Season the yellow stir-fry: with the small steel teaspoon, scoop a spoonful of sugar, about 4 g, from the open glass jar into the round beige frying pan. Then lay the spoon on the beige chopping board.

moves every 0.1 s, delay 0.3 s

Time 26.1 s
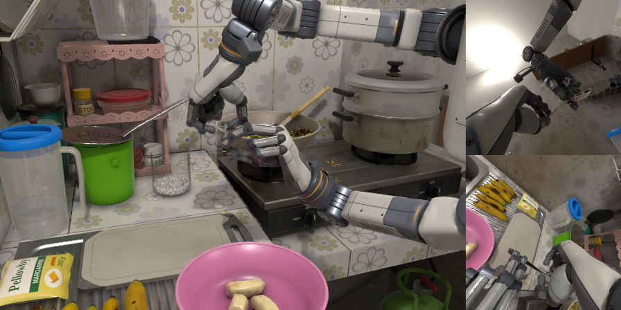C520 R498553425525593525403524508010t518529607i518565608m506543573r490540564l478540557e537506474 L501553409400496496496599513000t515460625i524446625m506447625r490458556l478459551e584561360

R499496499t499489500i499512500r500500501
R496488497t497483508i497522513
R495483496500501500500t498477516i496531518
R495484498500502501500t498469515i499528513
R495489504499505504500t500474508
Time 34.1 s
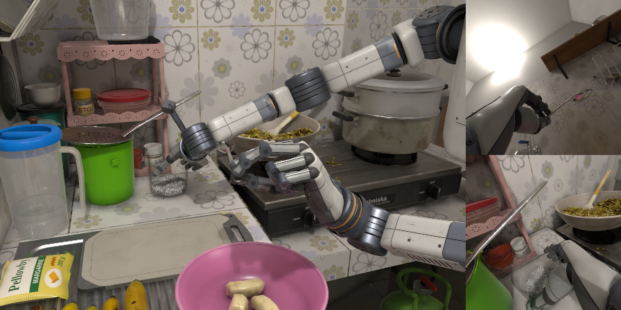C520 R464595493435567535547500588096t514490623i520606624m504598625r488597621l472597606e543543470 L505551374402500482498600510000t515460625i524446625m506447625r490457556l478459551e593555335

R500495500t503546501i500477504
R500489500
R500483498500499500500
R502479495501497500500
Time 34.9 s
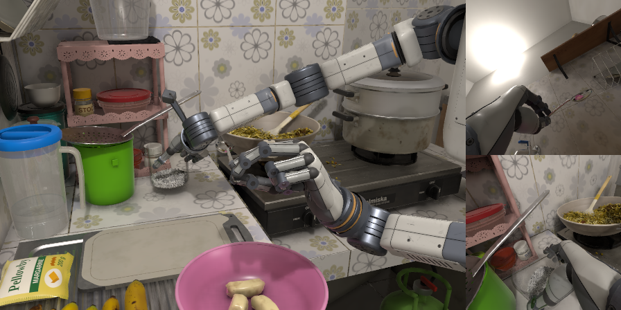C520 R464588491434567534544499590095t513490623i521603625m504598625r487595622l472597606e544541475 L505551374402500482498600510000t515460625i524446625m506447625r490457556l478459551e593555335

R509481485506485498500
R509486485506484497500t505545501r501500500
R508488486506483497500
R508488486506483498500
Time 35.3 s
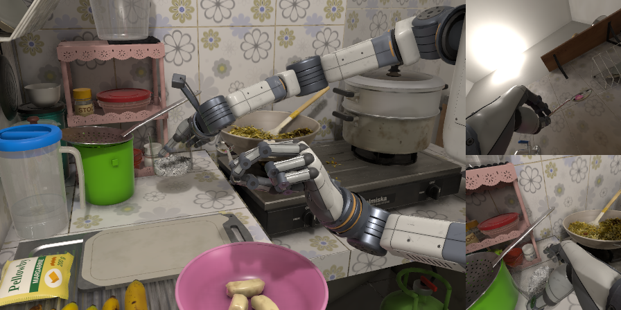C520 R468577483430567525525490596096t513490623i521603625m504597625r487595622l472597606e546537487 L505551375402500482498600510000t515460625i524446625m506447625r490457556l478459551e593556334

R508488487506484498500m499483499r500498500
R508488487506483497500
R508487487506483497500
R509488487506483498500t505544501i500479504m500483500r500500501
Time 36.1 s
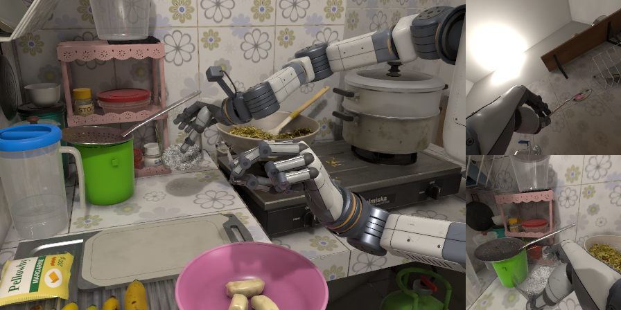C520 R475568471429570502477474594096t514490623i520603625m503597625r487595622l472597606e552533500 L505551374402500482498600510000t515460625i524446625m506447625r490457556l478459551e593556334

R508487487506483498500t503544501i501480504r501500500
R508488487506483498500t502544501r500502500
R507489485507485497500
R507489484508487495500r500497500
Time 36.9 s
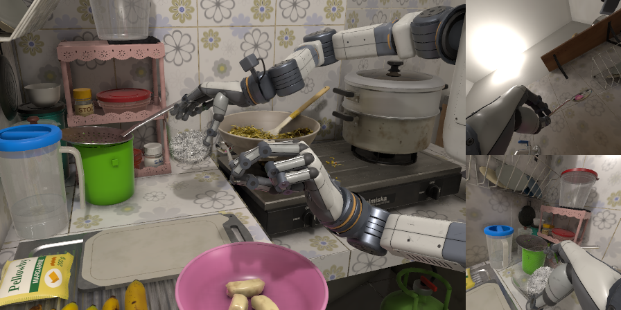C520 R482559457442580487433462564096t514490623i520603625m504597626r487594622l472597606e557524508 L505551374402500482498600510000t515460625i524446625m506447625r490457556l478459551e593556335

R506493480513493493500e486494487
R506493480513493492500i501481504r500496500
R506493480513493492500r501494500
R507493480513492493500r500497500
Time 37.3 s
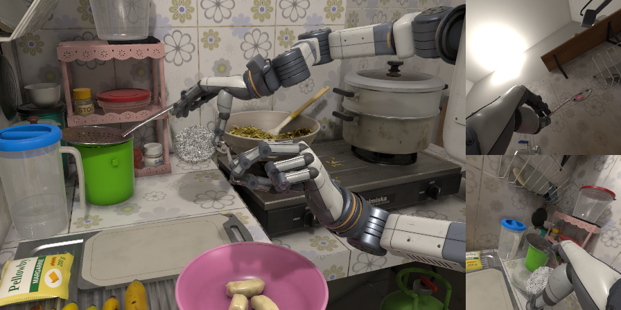C520 R484557451450586495424459550096t514490623i521603625m504597626r487596622l472597606e554524505 L505551375402500482498600510000t515460625i524446625m506447625r490457556l478459551e593556335

R506493481513492493500r500503500
R506493481513493493500
R506494480513493492500
R506494480513493492500t501544501r500494500
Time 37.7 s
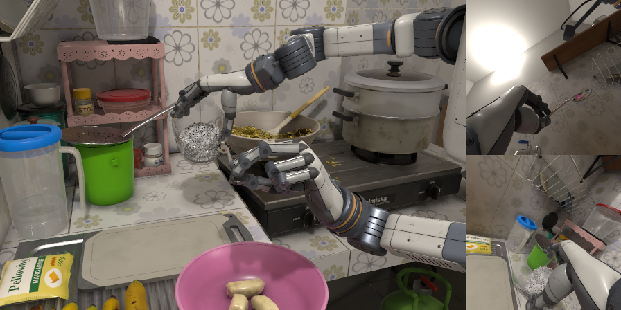C520 R487555442460591508414460533096t515490623i521603625m504597626r487594622l472597606e547522498 L505551374402500482498600510000t515460625i524446625m506447625r490457556l478459551e593556334

R507494480513493493500
R507494480513492493500r500497500
R506494480513492493500r500504500e490489475
R507494480514493493500e491490476
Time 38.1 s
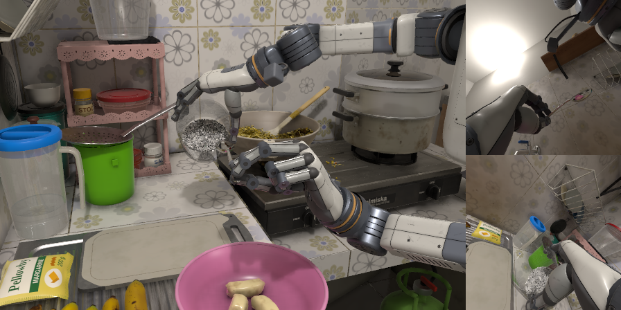C520 R490553434469593522407466516096t515490623i521604625m504597626r487594622l472597606e542520489 L505551374402500482498600510000t515460625i524446625m506447625r490457556l478459551e593556334

R507494480513493493500e492490474
R507495480513493492500t500543501i501482504r501494500
R506495480513493492500
R506495481512493493500
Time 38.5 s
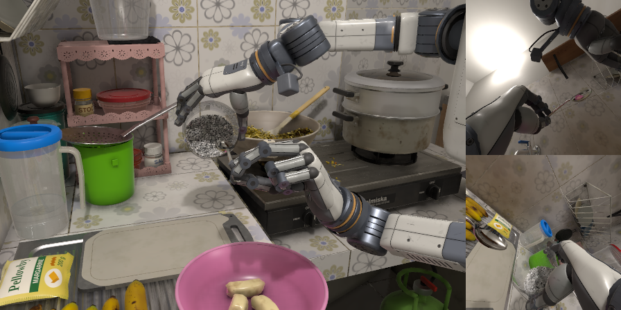C520 R493551426476590537403474499096t515490623i521604625m504597626r487597622l472597606e538516478 L505551374402500482498600510000t515460625i524446625m506447625r490457556l478459551e593556335

R504496488508495496500r500504500
hold
hold
Rr500494500
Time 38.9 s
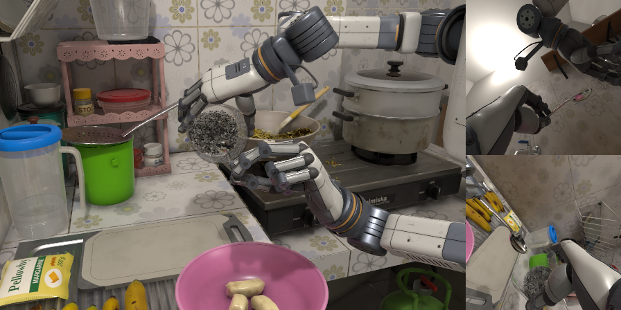C520 R496549419481585550402487486096t515490623i521604625m505597626r488594622l472597606e536513467 L505551374402500482499600510000t515460625i524446625m506447625r490457556l478459551e593556334

hold
hold
Rm499482500r500504500
hold
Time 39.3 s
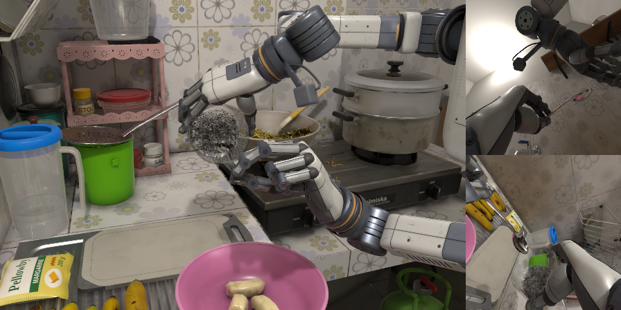C520 R496549419481584551402487485096t515490623i521604625m505597626r488594622l472597606e536512466 L505551374402500482498600510000t515460625i524446625m506447625r490457556l478459551e593556334

hold
Rr500495500
hold
hold
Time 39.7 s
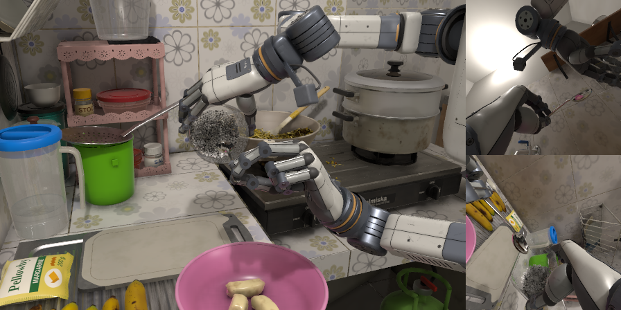C520 R496549419481584550402487485096t515490623i521604625m505597626r488597622l472597606e536512466 L505551374402500482498600510000t515460625i524446625m506447625r490457556l478459551e593556334

Rm498482499r500504500
hold
hold
Ri501482504r500494500 L500502510496499499500
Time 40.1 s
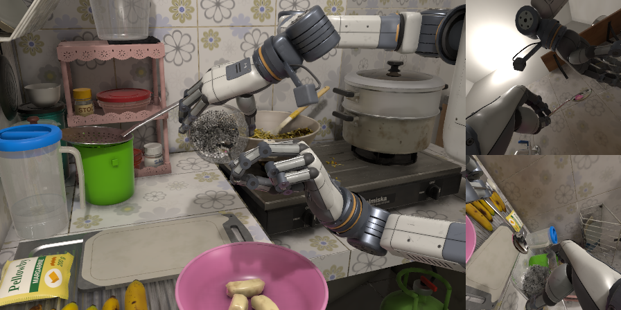C520 R496549419481584550402487485096t515490623i521604625m505597626r487594622l472597606e536512466 L505551374402500482498600510000t515460625i524446625m506447625r490457556l478459551e593556334

L498504524492498498500
L498506532490497497500
Rr500504500 L498506532489497497500
L498505527491499498500
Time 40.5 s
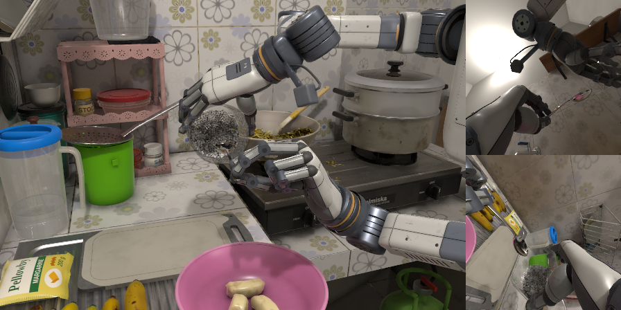C520 R496549419481584550402487485096t515490623i521604625m505597626r488594622l472597606e536512466 L505551377402501481499600506000t515460625i524446625m506447625r490457556l478459551e592556335

L497505522494500499500
Rr500495500 L497505518496500499500
L497504517497500499500
L498503515498500500500
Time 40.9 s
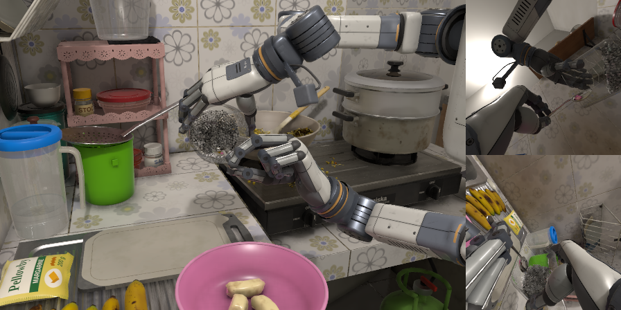C520 R496549419481584550402487485096t515490623i521604625m505597626r487597622l472597606e536512466 L504554390402501478503600492000t515460625i524446625m506447625r490457556l478459551e589558343

Rt499542501r500504500 L498503514499500500500
L498503513
L498502512e495499511
Ri501483504r500494500 L498502511
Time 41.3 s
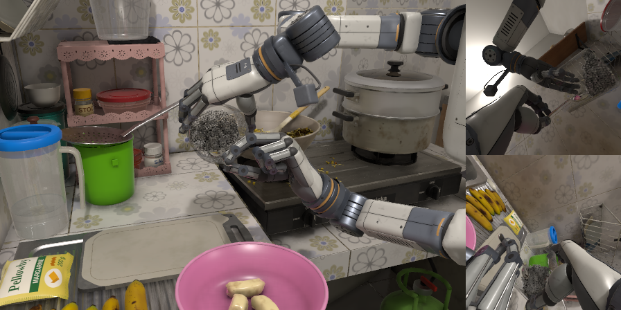C520 R496549419481584550402487485096t515490623i521604625m505597626r487593622l472597606e536512466 L502556397403501478504599488000t515460625i524446625m506447625r490457556l478459551e587560349

L499502510502500500500
L500502508505500501500
Rr500504500 L500500504509500502500
L500499502511500502500
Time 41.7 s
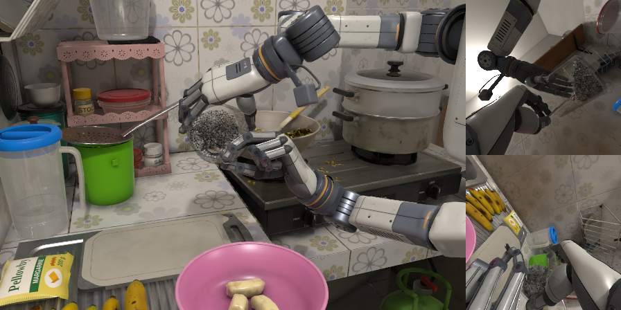C520 R496549419481584550402487485096t515490623i522604625m505597626r487594622l472597606e536512466 L501557402403501478504599488000t515460625i524446625m506447624r490457556l478459551e585560354

L500499500513500502500
Rm498483499r501495500 L500499500513500502500
L500497500514500503500
L500496499512500502500
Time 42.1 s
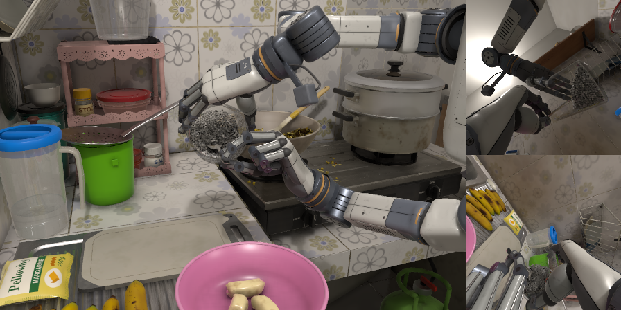C520 R496549419481584550402487485096t515490623i522605624m505597626r487597622l472597606e536512466 L501557404402502478501600504000t515460625i523446625m506447625r490457556l478459551e585562361

Rm498482499r500504500 L501495497510500502500
L502494495506500501500
L502494493504500501500
Rm499483499r500494500 L501496493
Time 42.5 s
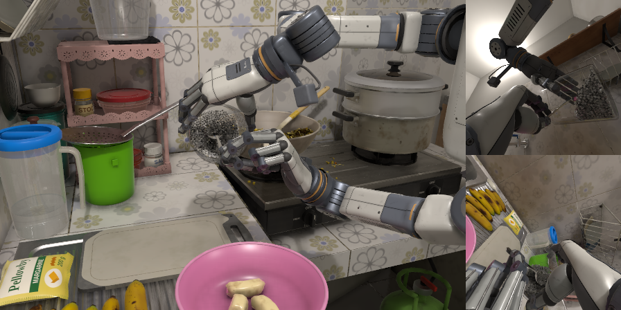C520 R496549419481584550402487485096t515490623i522605624m505597626r488594622l472597606e536512466 L501556403402502479498598520000t515460625i523446625m506447625r490457556l478459551e585563364

hold
hold
Rm498482499r500504500
hold
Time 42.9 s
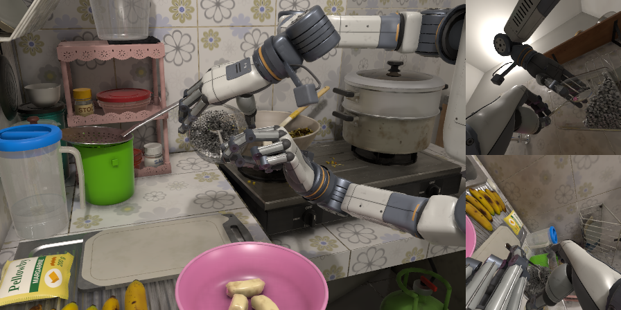C520 R496549419481584550402487485096t515490623i522605624m505597626r488594622l472597606e536512466 L502554401402502479497597525000t515460625i523446625m506447625r490457556l478459551e585563363

hold
Rm498483499r500494500
hold
hold
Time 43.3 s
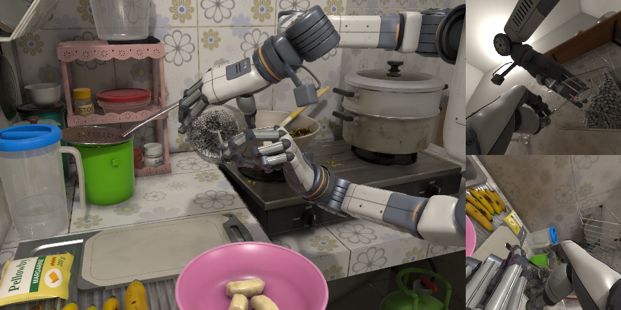C520 R496549419481584550402487485096t515490623i522605624m505597626r488597622l472597606e536512466 L502554401402502479497597525000t515460625i523446625m506447625r490457556l478459551e585563363

Rr500504500
hold
hold
Rr500495500
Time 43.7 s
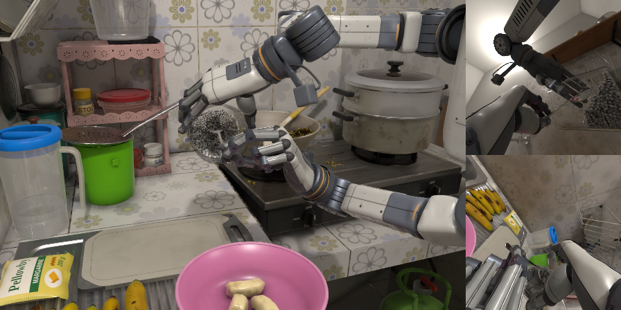C520 R496549419481584550402487485096t515490623i522605624m505597626r487594622l472597606e536512466 L502554401402502479497597525000t515460625i523446625m506447625r490457556l478459551e585563363

hold
hold
R499498510500501501500r500504500
R497498520498502502500
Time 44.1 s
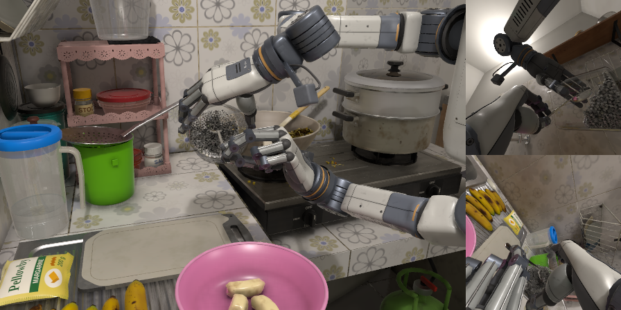C520 R496549419481584550402487485096t515490623i522605624m505597626r488595622l472597606e536512466 L502554401402502479497597525000t515460625i523446625m506447625r490457556l478459551e585563363

R496498525497502502500
R496498525496502502500r500494500
R495498526495503503500
R494498528493505505500
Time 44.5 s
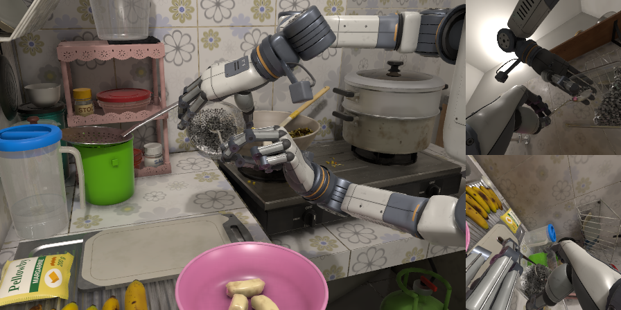C520 R495549424480585549402485487096t515490623i522605624m505597626r487597622l472597606e536513470 L502554401402502479497597525000t515460625i523446625m506447625r490457556l478459551e585563363

R494499528491506506500r500504500e511501529
R494501525490506506500e512503527
R494502521489507507500e512503525
R495504518488508508500t501541502m499483500r500495500
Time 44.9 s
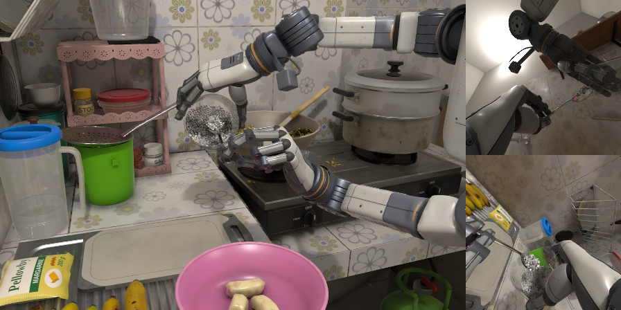C520 R492549436478588541402478495096t515490623i522605624m504597626r487594622l472597606e539514483 L502554401402502479497597525000t515460625i523446625m506447625r490457556l478459551e585563363

R495505516487509508500
R495505515487509508500
R495505515487509508500m498482499r500504500
R495505515486508508500
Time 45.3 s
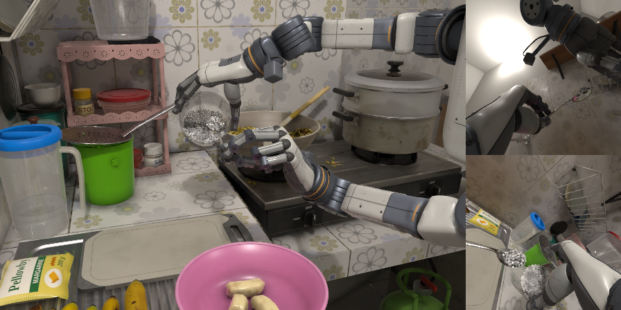C520 R489551444472592528406469510096t514490623i522605624m504598627r487595622l472597606e545516494 L502554401402502479497597525000t515460625i523446625m506447625r490457556l478459551e585563363

R495505514486508509500
R496506515487508509500m499483500r501494500
R496506515487508508500
R496506515487509508500
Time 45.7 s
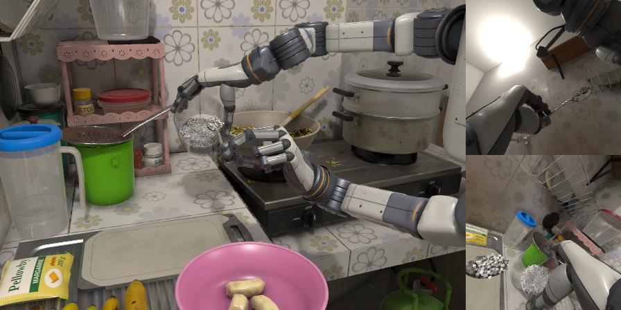C520 R487554450464592512412462530096t514490623i522605624m504597627r487597622l472597606e550519501 L502554401402502479497597525000t515460625i523446625m506447625r490457556l478459551e585563363

R496506514487509508500i500483504m499483499r500504500
R496506514486508508500
R496506515486508508500
R495507515487509508500r500494500
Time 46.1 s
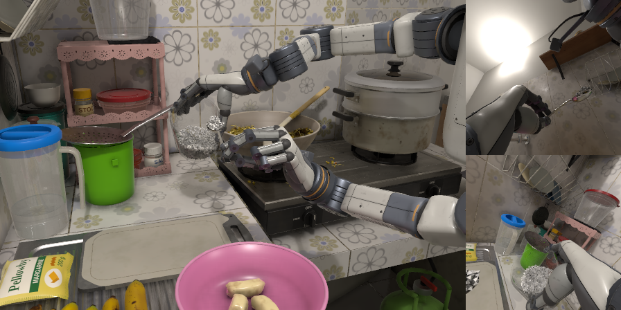C520 R484558456453588499423459548096t514490623i522604625m504597627r488594622l472597606e555522506 L502554401402502479497597525000t515460625i523446625m506447625r490457556l478459551e585563363

R495507515488511508500
R495508514489512507500
R494509513491514505500r500503500
R493510512493516504500
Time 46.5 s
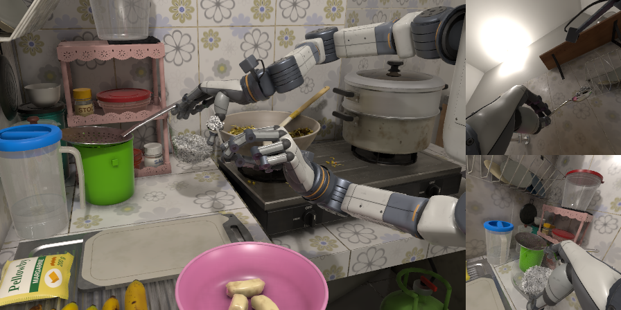C520 R481561463441580488437463568096t513490623i521604625m503597627r488594622l472597606e559524510 L502554401402502479497597525000t515460625i523446625m506447625r490457556l478459551e585563363

R493510512494517504500e489507488
R493510512494517503500t503542502r500495500
R492509512494517503500
R493510512495517503500
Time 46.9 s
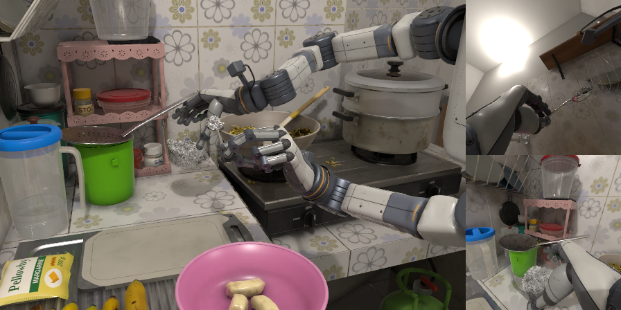C520 R478565468434574492454468583096t512490623i521604625m503597627r488597622l472597606e558527508 L502554401402502479497597525000t515460625i523446625m506447625r490457556l478459551e585563363

R493510512495518503500t505541502i500483504r500503500
R492510512494518503500
R492510512494517503500
R493510512494517503500t505542502r500494501
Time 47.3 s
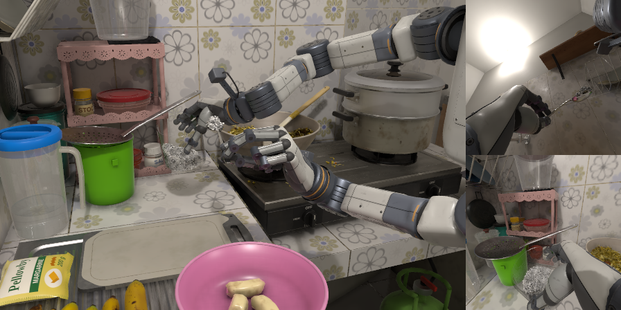C520 R474571475429571505482475595096t512490623i521604625m503597627r487595621l472597606e552532500 L502554401402502479497597525000t515460625i523446625m506447625r490457556l478459551e585563363

R492510512494517503500
R492509511494517503500
R492510512494517503500r500499500e491504480
R492511512495516503500e491502480
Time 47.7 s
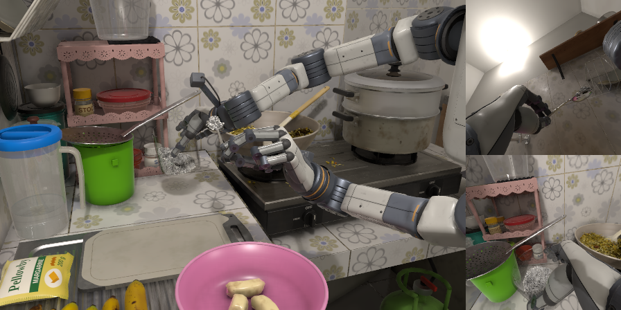C520 R471575480429569516506483598096t513490623i520605624m503597627r487595622l472597606e550535495 L502554401402502479497597525000t515460625i523446625m506447625r490457556l478459551e585563363

R492513512495514503500
R493516512495512503500
R494519513496511502500
R495521512497509502500
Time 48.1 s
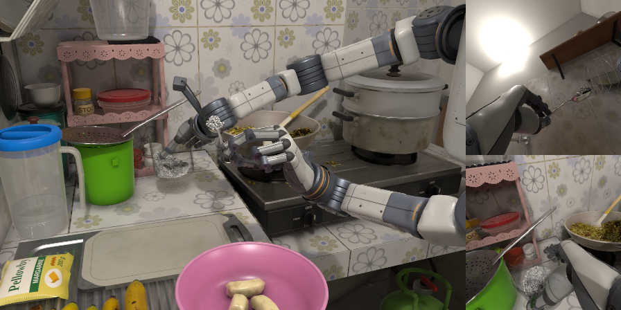C520 R467580486432567528530492595096t513490623i520605624m503597626r487595622l472597606e546538486 L502554401402502479497597525000t515460625i523446625m506447625r490457556l478459551e585563363

R496519509498506501500
R498515507499504501500
R499511503
R500509501500501500500
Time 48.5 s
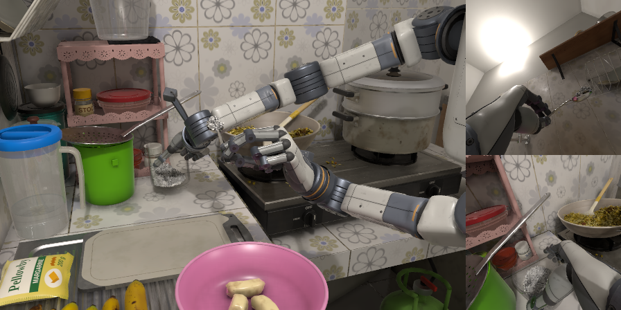C520 R464590492434567534545499589096t513490623i520605624m503597626r487595622l472597606e543541475 L502554401402502479497597525000t515460625i523446625m506447625r490457556l478459551e585563363

R500506500
R500504500
hold
hold
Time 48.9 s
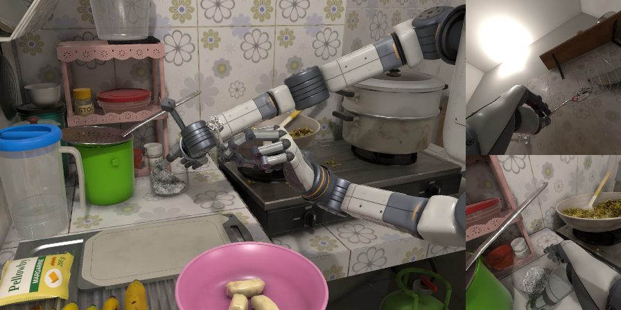C520 R464595493435567536547499588096t514490623i520605624m503597627r487595622l472597606e543542471 L502554401402502479497597525000t515460625i523446625m506447625r490457556l478459551e585563363

hold
hold
hold
hold
